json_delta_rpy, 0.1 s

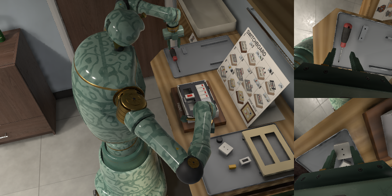R 367 -265 69, 0 0 -100, 31 95 0, 44. L 408 369 110, 0 0 -100, 100 -2 0, 44. Base. Camera 85 -1005 1242, 6 67 -74, 97 -21 -11

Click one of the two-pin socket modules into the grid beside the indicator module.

{"right": {"position": {"x": 1.1, "y": 11.1, "z": 14.6}, "rotation": {"roll": 0.0, "pitch": -0.1, "yaw": -2.5}, "grip": 0.31}}
